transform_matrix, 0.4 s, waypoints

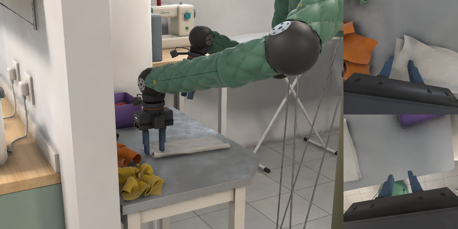R 505 -203 102, 27 5 -96, 17 -99 0, 39. L 695 63 14, 0 0 -100, -98 -18 0, 39. Base. Camera 1019 1442 560, -25 -92 -30, -96 27 -2
right matrix: 0.947 0.172 0.271 0.505 0.165 -0.985 0.048 -0.203 0.275 -0.001 -0.961 0.102; gripper: 0.039
left matrix: 0.176 -0.984 0.003 0.695 -0.984 -0.176 0.000 0.063 0.001 -0.003 -1.000 0.014; gripper: 0.039
base: 0.000 0.000 0.000

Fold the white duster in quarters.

right matrix: 0.947 0.172 0.271 0.505 0.165 -0.985 0.049 -0.203 0.275 -0.001 -0.961 0.102
left matrix: 0.176 -0.984 0.004 0.695 -0.984 -0.176 -0.001 0.063 0.001 -0.004 -1.000 0.013; gripper: 0.029
